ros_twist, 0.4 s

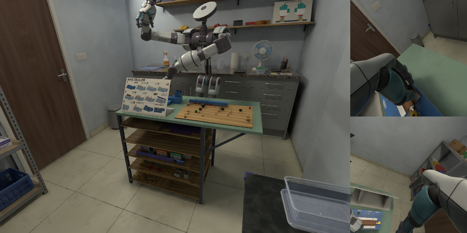R 650 -221 1494, 0 0 -100, 100 0 0, 119, tips 21 -14 152, 30 130 154, 6 130 155. L 603 -78 916, 1 1 -100, -1 100 1, 16, tips 22 -40 153, 34 -74 155, 9 -78 155. Base. Camera 1834 1043 1395, -70 -58 -41, -63 78 -4

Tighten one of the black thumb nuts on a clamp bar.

right_twist: {linear: {x: 0.000, y: 0.000, z: 0.000}, angular: {x: 0.00, y: 0.00, z: 0.00}}
right_gripper: {position: 0.119}
right_thumb: {thumb_x: 0.000, thumb_y: 0.000, thumb_z: 0.000}
right_index: {index_x: 0.000, index_y: 0.000, index_z: 0.000}
right_middle: {middle_x: 0.000, middle_y: 0.000, middle_z: 0.000}
left_twist: {linear: {x: 0.004, y: -0.002, z: 0.001}, angular: {x: 0.00, y: 0.00, z: -0.39}}
left_gripper: {position: 0.000}
left_thumb: {thumb_x: 0.002, thumb_y: -0.010, thumb_z: -0.004}
left_index: {index_x: -0.002, index_y: 0.006, index_z: -0.004}
left_middle: {middle_x: -0.001, middle_y: 0.006, middle_z: -0.002}
cmd_vel: {linear: {x: 0.000, y: 0.000}, angular: {z: 0.000}}
